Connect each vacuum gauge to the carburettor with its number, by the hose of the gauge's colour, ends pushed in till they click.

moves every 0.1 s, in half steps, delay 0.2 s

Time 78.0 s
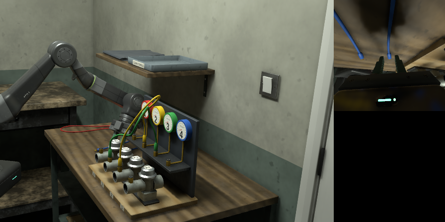C515 R451656641468584455582500443031e398554647

hold
hold
R498500499500498500469
hold
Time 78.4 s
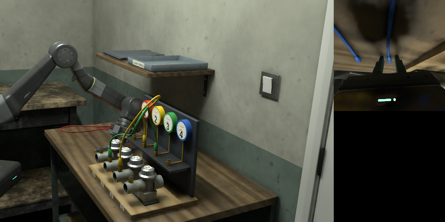C515 R451659640469584455582500443031e398554646

hold
hold
hold
hold
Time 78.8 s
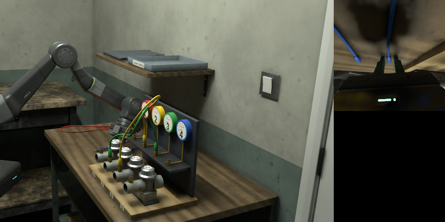C515 R451659640469584455583500444015e398554647

hold
hold
R498484499
R497466497501502498500
R493450485506502492500
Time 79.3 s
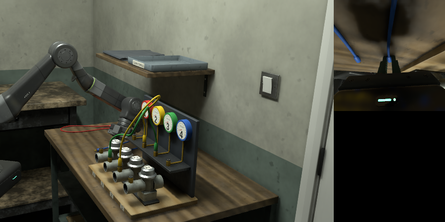C515 R451659640469584455583500444012e398554647

R490446474509502487500
R487450458514504479500
R484458448518506471500
R482462443520506471500
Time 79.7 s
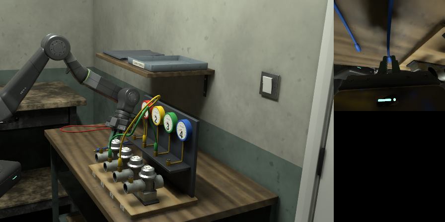C515 R449649636475588460582497442012e392546642

R483464445520506471500
R483464445520508471500
R484462446522508470500
R485462450523508472500
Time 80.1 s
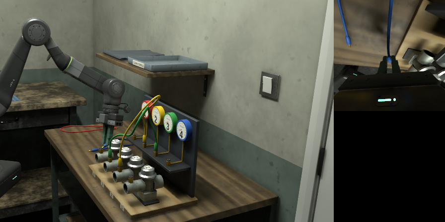C515 R446641624494597475577488437012e378531629

R486464454523508474500
R490466459523508474500
R492466467522508475500
R494466473523508474500
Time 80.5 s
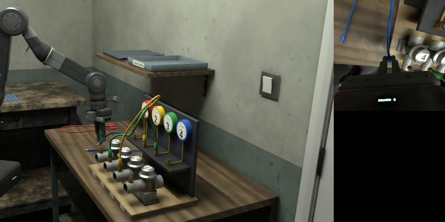C515 R443633613514599492569485430012e362522617

R497466476523508474500
R499468475523508474500
R501472475523508474500
R504476474525508473500
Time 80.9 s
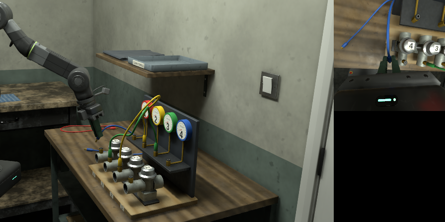C515 R442626607533594508562484423012e349517610

R504478474526506475500
R506480473526506475500
R509480474526506475500
R509480474526504475500
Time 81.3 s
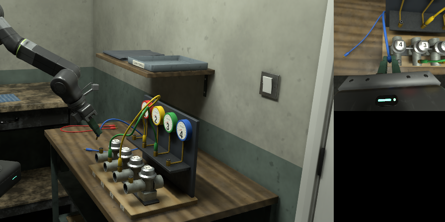C515 R443621601552582522554488417012e341516606

R509478474528504477500
R507482475527504477500
R506490477523502478500
R504510486516500485500
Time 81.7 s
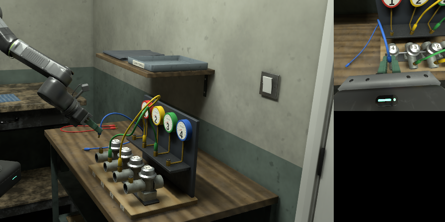C515 R445616595567566535549496413012e341516603

R502530493508500493500
R501534498503500497500
R498526501
hold
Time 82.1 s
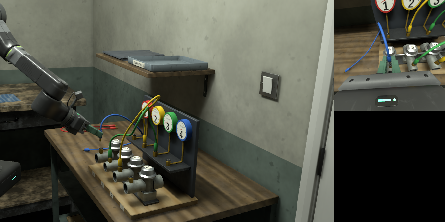C515 R446620592573556540549500413012e346517598

R498504501
R498500501
hold
R499500502
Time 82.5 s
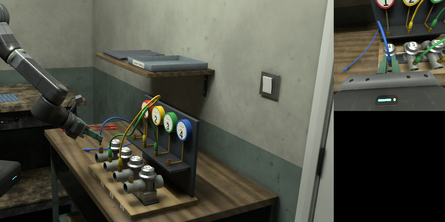C515 R446623592573555541549500413012e349518596

R502508501
R504516501
R502518501
R499518502
R498510501
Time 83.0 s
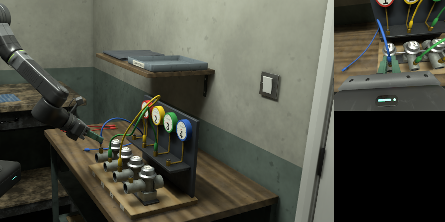C515 R447625592573555541549500413012e351518595

hold
R498504501501500502500
hold
hold
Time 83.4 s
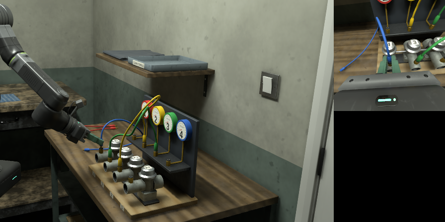C515 R447627592573555541549500413012e353519594

R498510501
R499516502
R499520502501500498500
R498522501503500495500
R499522502501500502500
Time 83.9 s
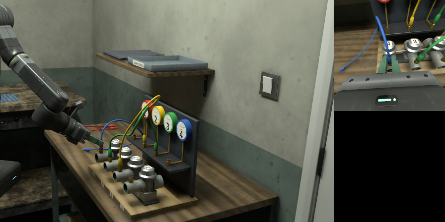C515 R447628592574554541549500413012e354519594

R501514502497500509500
R501514504494500514500
R501512504493500512500
R501506502497500505500
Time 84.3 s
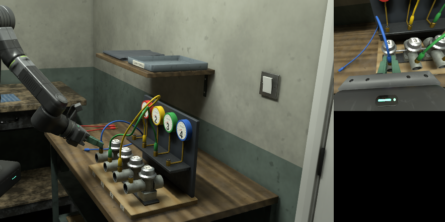C515 R447629592574553541548500413012e356520592

R501498502500500500500
hold
R501496502499500498500
hold
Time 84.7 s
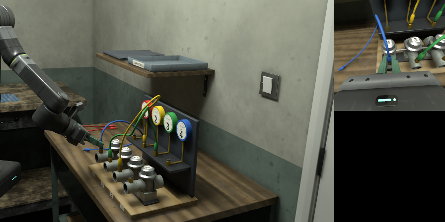C515 R447629592573556540548500412012e355520594

hold
R501496502502500499519
hold
hold
hold
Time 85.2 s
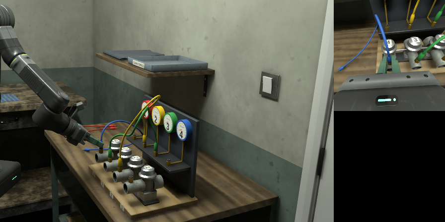C515 R447629592573556540548500412012e355520594

hold
hold
R496500499
R491494497
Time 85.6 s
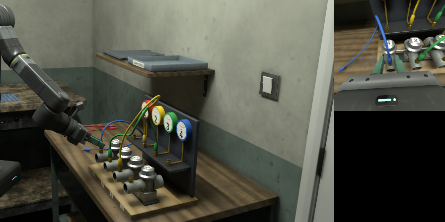C515 R447629593573555540548501412031e355520594

R483486491
R471472486
R461460483
R454460485500500506500
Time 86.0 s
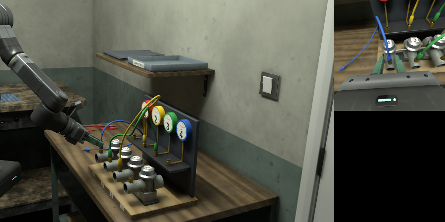C515 R446627591573555540548501412031e353519594

R454468493500500513500
R454486508501502523500
R453504518503506530500
R450512521502506533500
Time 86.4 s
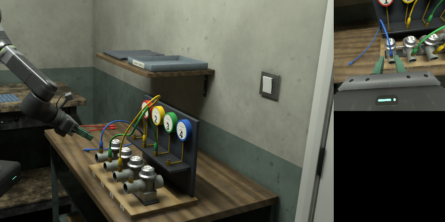C515 R436619588570558541548503412031e340516599

R448514520500506534500
R450514520498508534500
R450514521498510534500
R454512520495512533500
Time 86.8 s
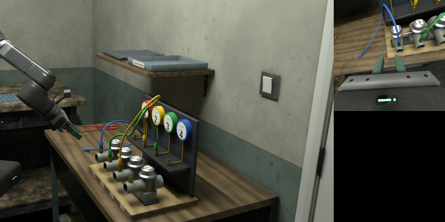C515 R425621592556573539542515411031e332515604

R460512519495512533500
R470510518495512533500
R480508517495514531500
R485508519495516531500
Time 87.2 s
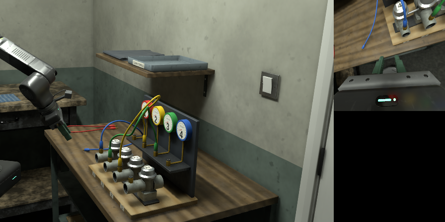C515 R415624597539586533530522407031e326514606

R489508520493516531500
R496512526492516530500
R501518537492518530500
R508522548492518528500
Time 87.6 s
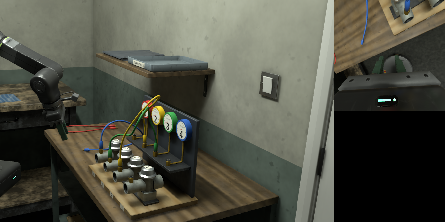C515 R412626601521595525513523403031e328514607

R514526554492518528500
R518528557492518528500
R518528557490518528500
R518528559490518528500
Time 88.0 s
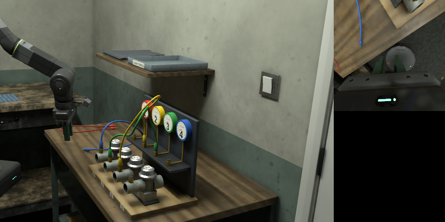C515 R413631611502599517495517402031e339515609

R516528558489518526500
R513532550490516522500
R510536539493512517500
R505532522497508509500
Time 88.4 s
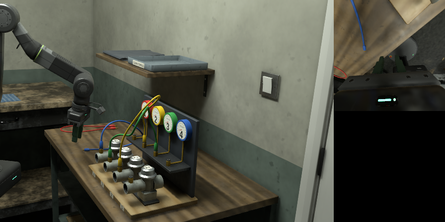C515 R417637624483598510479506402031e357520616

R502522506
R498512499
hold
hold
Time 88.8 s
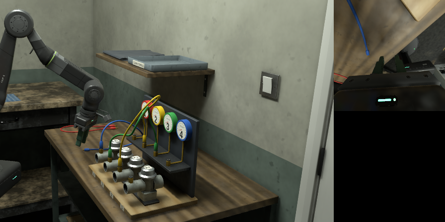C515 R419644630475597507473500404031e366524620

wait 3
R499498498
hold
R499500498
hold
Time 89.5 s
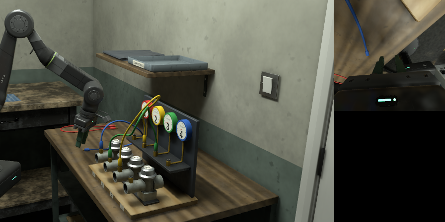C515 R419645629475597508473501404031e366524620

hold
R499502511499504498500
R502506527497512497500
R505512544496520495500
R508516560496524493500
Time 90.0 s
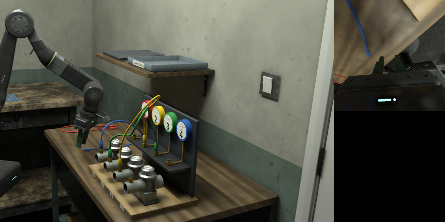C515 R419645631476597508470500405031e366524621

R508518567497526490500
R509518564497526490500
R506512548498522492500
R504508532498516494500
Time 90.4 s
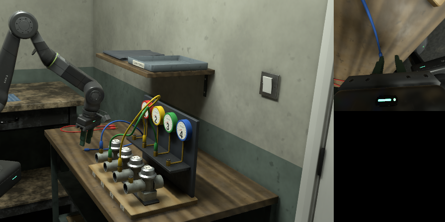C515 R422649644483598508453499412031e367525626

R500504515
hold
hold
hold
